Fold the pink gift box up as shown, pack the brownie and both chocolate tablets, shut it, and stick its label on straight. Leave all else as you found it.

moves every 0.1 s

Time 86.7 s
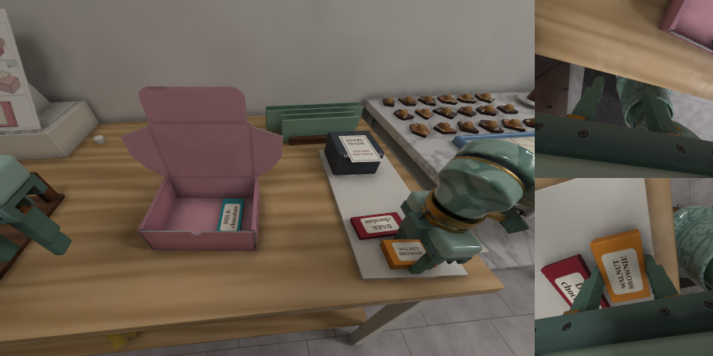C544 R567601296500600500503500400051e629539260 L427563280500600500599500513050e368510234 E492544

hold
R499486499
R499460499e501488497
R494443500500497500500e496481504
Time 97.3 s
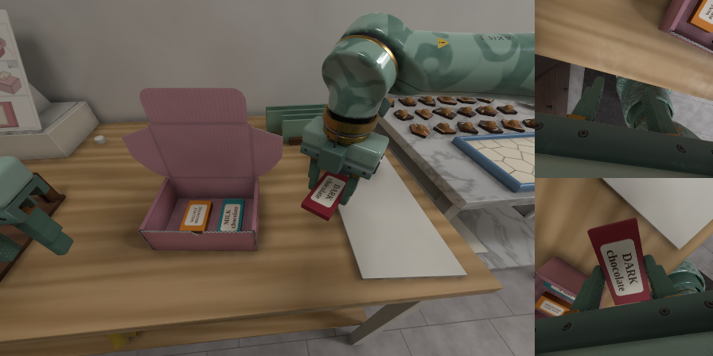C544 R523574313501600500585499447052e595519294 L427563281500600500599500513050e369511234 E492544

R435505501500464501500e446496523
R435508504501472501500e444500519
R435509507501479501500e441504515
R436510509501483501500e442507510
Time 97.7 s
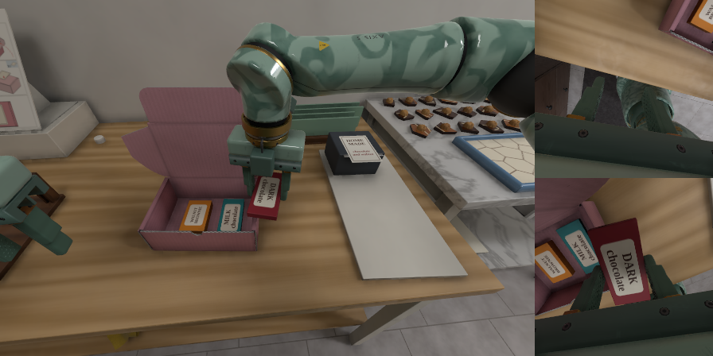C544 R499576314500600500598499481052e569517302 L427563280500600500599500513050e369510234 E492544

R442510507501486501500e446510506
R451509506501489501500e455510502
R466507505501493501500e470508500
R485503503e488504500
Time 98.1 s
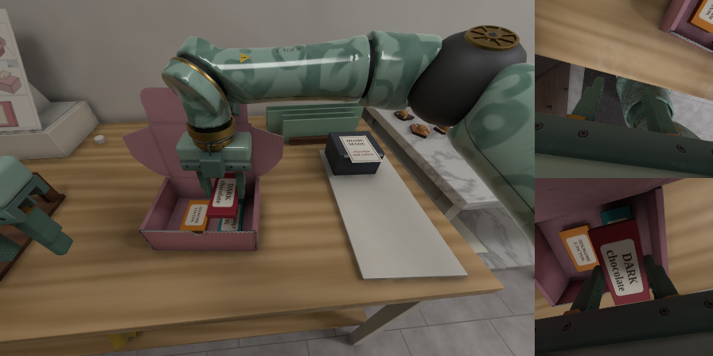C544 R478580318500600500600500498052e549520304 L427563280500600500599500513050e369510234 E492544

Re500502501
R500501499500500500500
hold
hold
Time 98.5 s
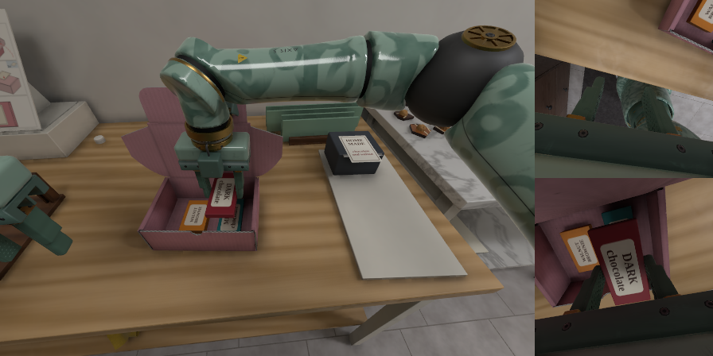C544 R477580318500600500600500498052e548520304 L427563280500600500599500513050e369510234 E492544

hold
R500514500
R500528502
R499536502
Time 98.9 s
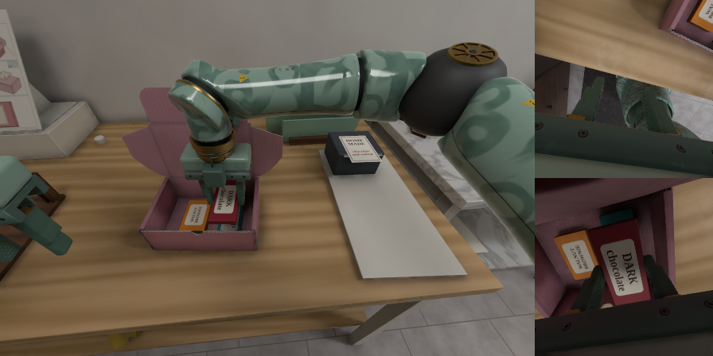C544 R477588319500600500600500498052e548524305 L427563280500600500599500513050e369510234 E492544

R499536502
R499530501
R500521500
R500513500
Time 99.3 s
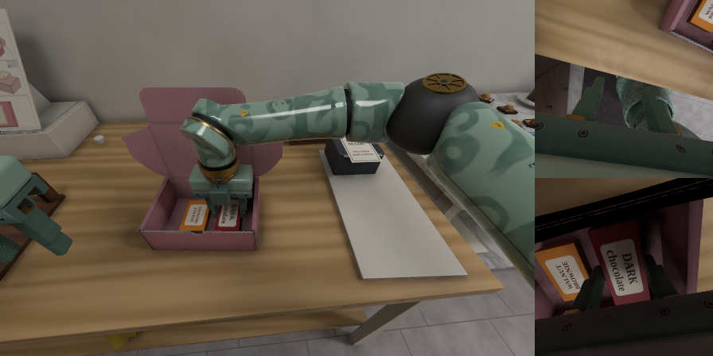C544 R477599319500600500600500498052e547531306 L427563280500600500599500513050e369510234 E492544

R499508500
R499504499
hold
hold
R499501499500500500511
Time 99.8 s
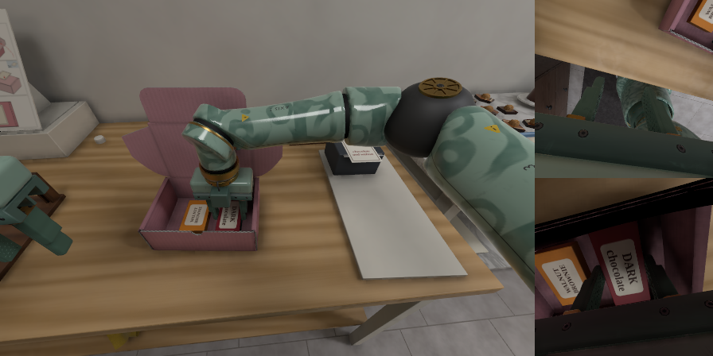C544 R477601320500600500600500498052e547533306 L427563280500600500599500513050e369510234 E492544

hold
hold
hold
R500490499
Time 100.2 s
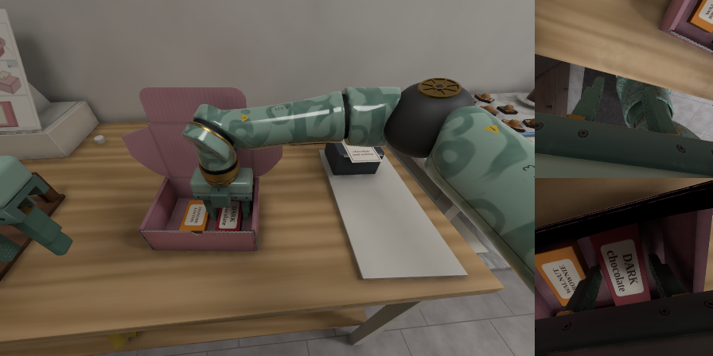C544 R477601320500600500600500498063e547533306 L427563280500600500599500513050e369510234 E492544

R500470498
R499457498
R499456498
R499461499
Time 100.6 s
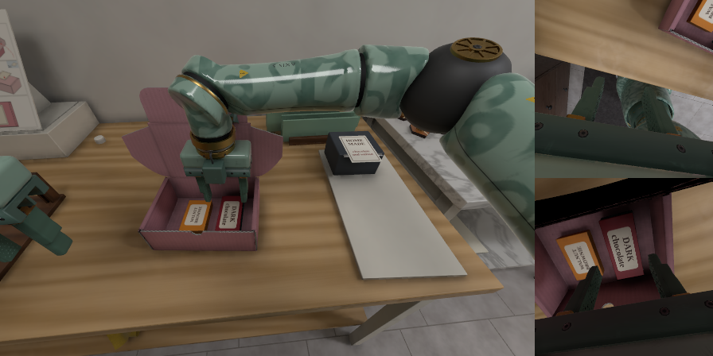C544 R478585320500600500600500498063e548523304 L427563280500600500599500513050e369510234 E492544

R499468499
R499479499
R499491498
hold
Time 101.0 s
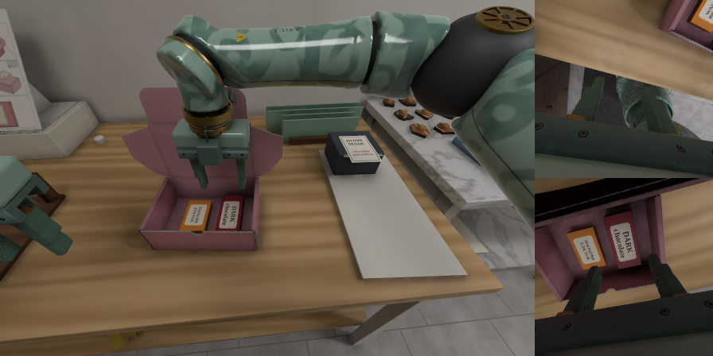C544 R478575319500600500600500498063e547517303 L427563280500600500599500513050e369510234 E492544

R499501499
hold
R500498499 L499498498
R500491498501500500500e502490496 L499492497e503491504
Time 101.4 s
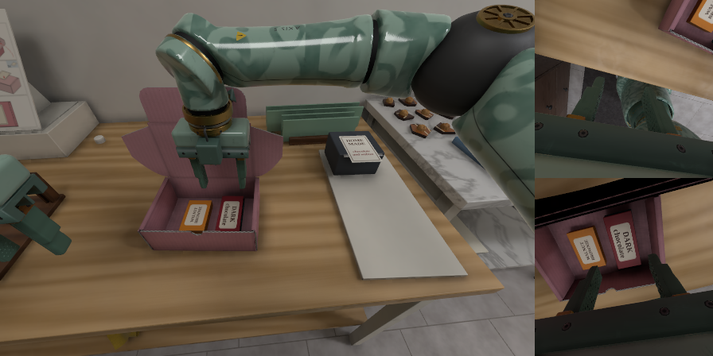C544 R478575320500600500600500498063e547516302 L427563280500600500599500513050e369510234 E492544

R499483497e501478492 L499484497501499500500e504484503
R499476497e500473489 L499477496e505479502
R499477498e500476490 L499477497e505478503
R499480499e500479491 L498480499e506478504
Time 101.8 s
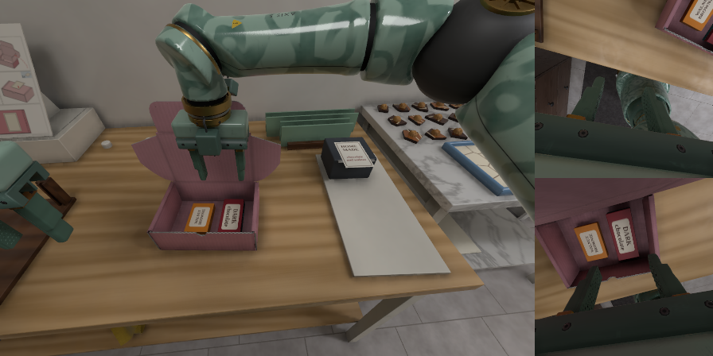C544 R477573324500600501600500498063e546514303 L427561284500600501599500514050e369512237 E492544

R499481500e500479492 L498481500e506477503
R499482500e500481493 L499483500e506478503
R500485499e501484494 L499485499e505481504
R500485499e500484494 L499485499e505481504
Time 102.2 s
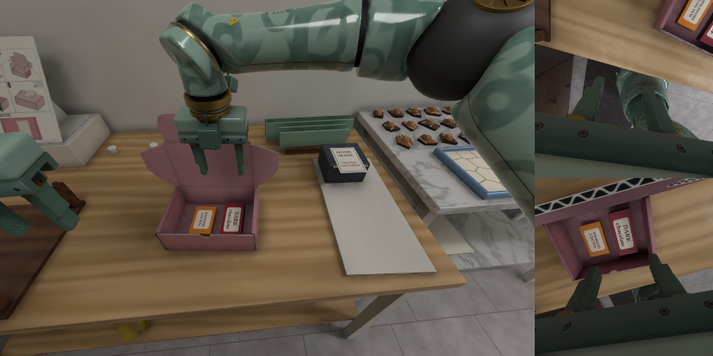C544 R476573328500600501600500498063e544513303 L426561288500600501599500514050e369512239 E492544

R499485499e500484494 L499485499e506480504
R499488500e499487495 L499488499e505483505
Re499491497 L498494500e504487507
L498499500499500499500
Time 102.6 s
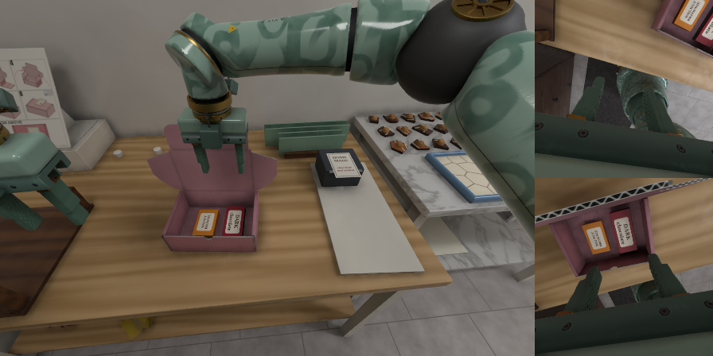C544 R476577332500600501600500499063e542515304 L425564292500600500599500514050e369514243 E492544

L499502499
L499502499500500500500
hold
hold
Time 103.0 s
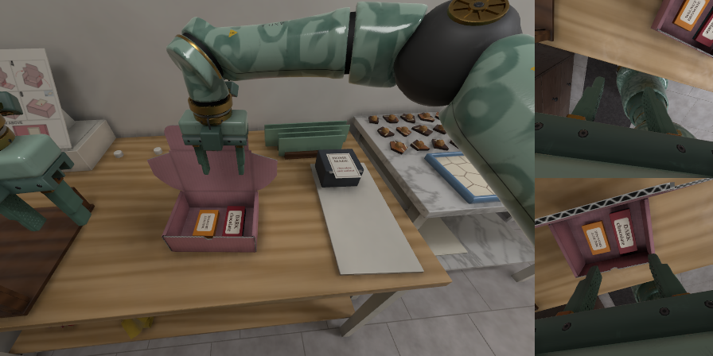C544 R476577332500600500600500498063e542514303 L425565292500600500599500514050e369514242 E492544

B498503497
B494511491
B490521483
B486530476
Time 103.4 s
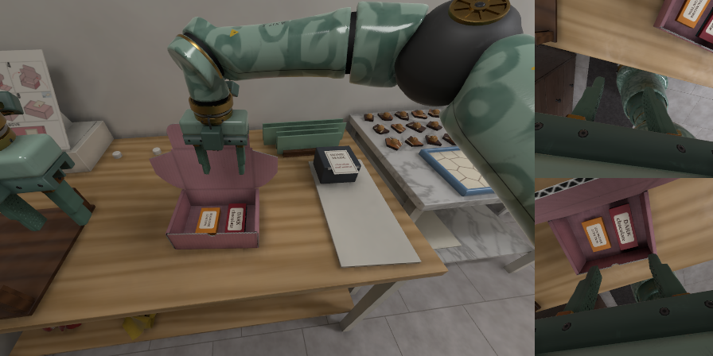C544 R476577332500600501600500498063e543515304 L426565293500600500599500514050e370514243 E492544

B484534472
B483535469
B484532470
B486528474
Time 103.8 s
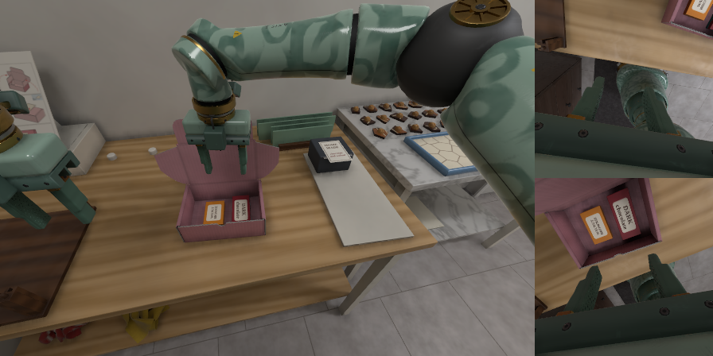C544 R477577333500600500600500498063e545515307 L427565293500600500599500514050e373513245 E492544

B489522481
B493513489
hold
hold
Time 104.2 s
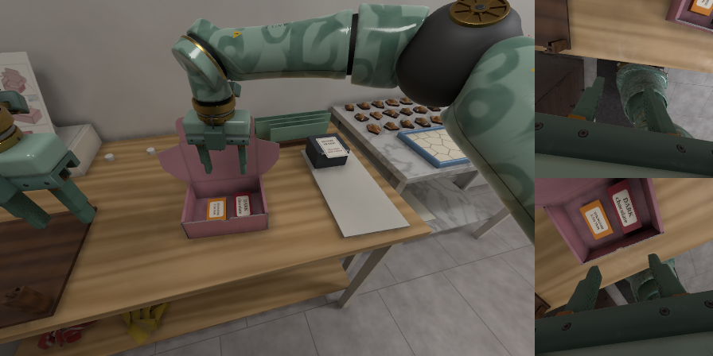C544 R477577333500600501600500498063e545515305 L427565294500600500599500514050e372513246 E492544

hold
hold
R498499497500500500500
hold
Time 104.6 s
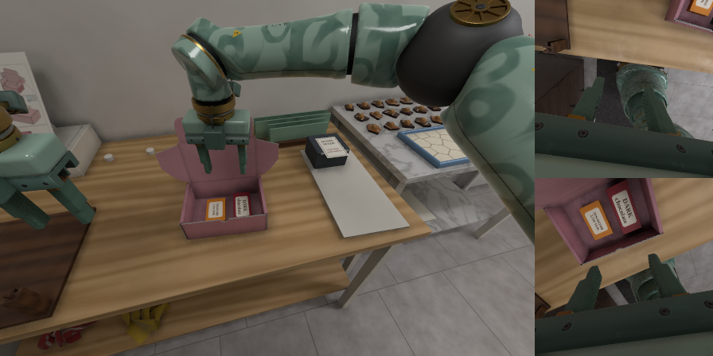C544 R477577333500600500600500498063e545515305 L427565293500600500599500514050e372513246 E492544

hold
hold
R501501499
hold
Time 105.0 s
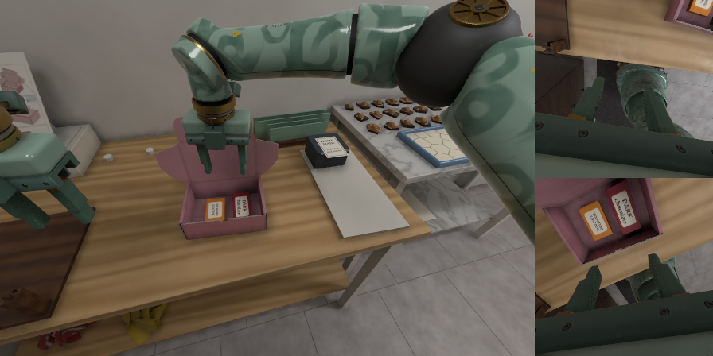C544 R477577333500600500600500498063e545515305 L427565293500600500599500514050e372513245 E492544

R507500501500504500500 L502503507500504500500
R525502510500515500500 L506509529500515500500
R540504517500525500500 L510515547500524501500
R545504520500528500500 L512517554500528501500
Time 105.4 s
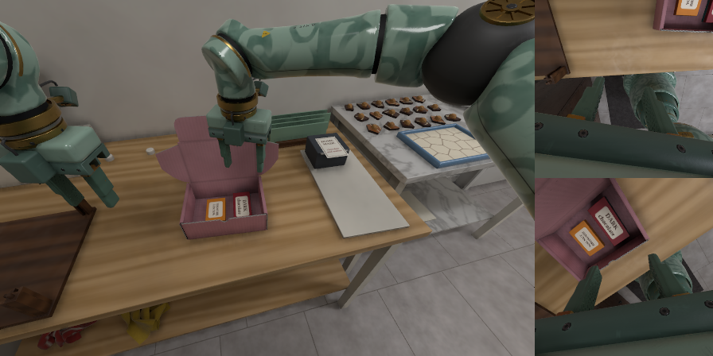C544 R489578338500600500596500472063e552515306 L429569308500600499599500488050e376515255 E492544

R542502519500528500500 L511517553501528500500
R534500518499529501500 L509516552501528500500
R525499519499529501500 L507514551501530500500
R517498523499529502500 L506511551502532499500
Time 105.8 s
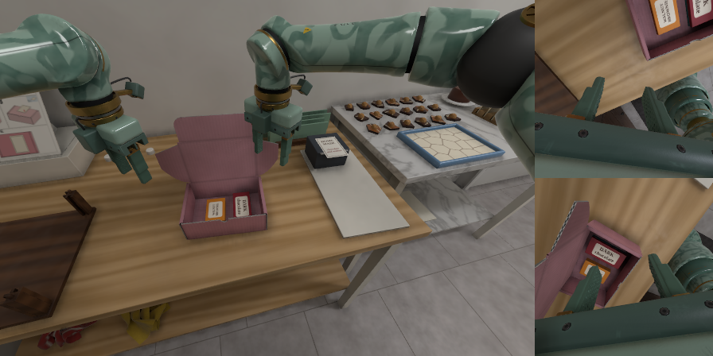C544 R502578347499600499575501434063e563516307 L433576331501600499585499447050e387522272 E492544

R510497525498529502500 L504507548503534498500
R503496525498529503500 L501501542503535498500
R498495524499528503500 L498497537504535497500
R497494523499527503500 L497494533504534497500
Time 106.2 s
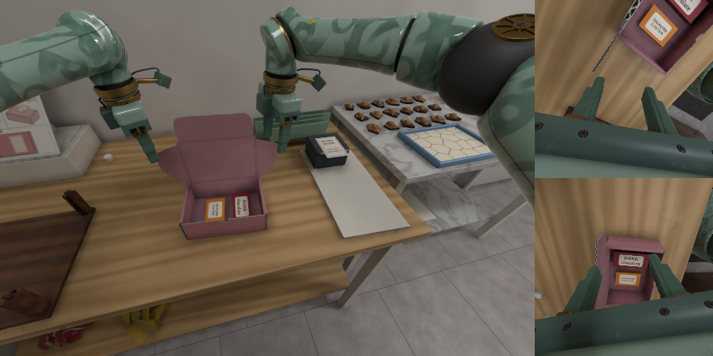C544 R503576358494600498540501408063e560519307 L434576349506600501547498412050e398530282 E492544

R496494522499525503500 L496493529503531497500
R497496518499521503500 L497494524503527497500
R498498513500514502500 L498497517502520498500
R499498505500507501500 L499498508
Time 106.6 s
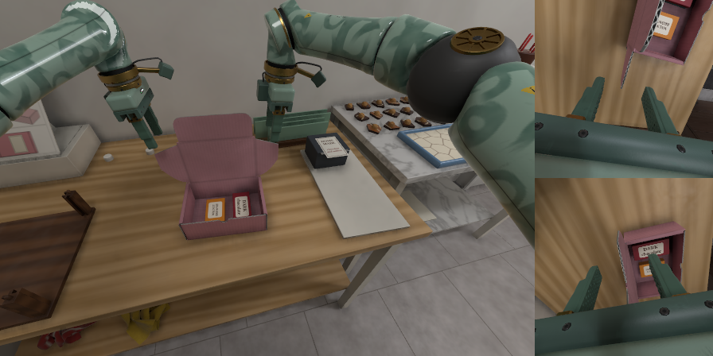C544 R502574366490599498515500401063e552521307 L433574358511599500515499401050e409532287 E492544

hold
hold
L500500498501500500500
hold
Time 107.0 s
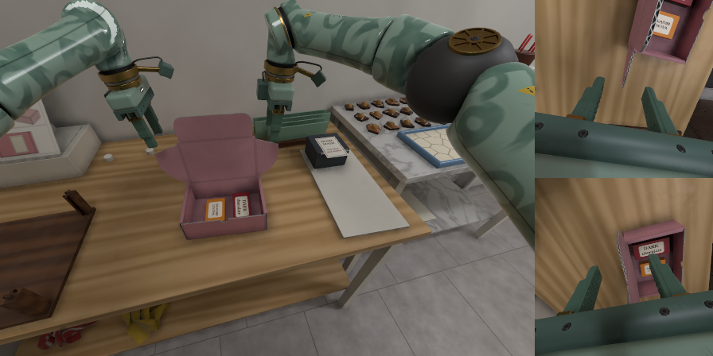C544 R502574366489599498513500401063e551521308 L433573359511599501514500401050e410532288 E492544

hold
hold
hold
R501501498 L501499497
R502501498 L502499497
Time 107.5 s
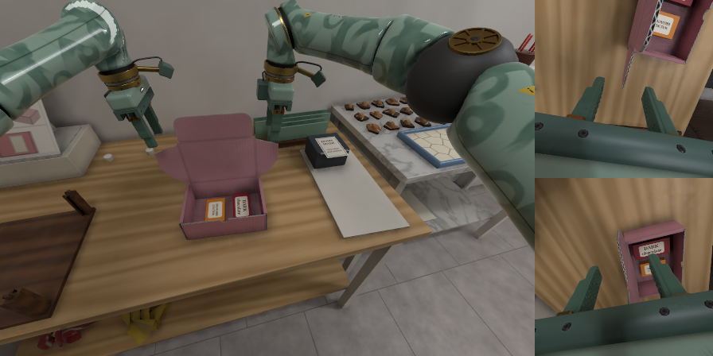C544 R502574366489599498513500401063e551521308 L433573359511599501514500401050e409532288 E492544

hold
hold
hold
R501518497 L502517496
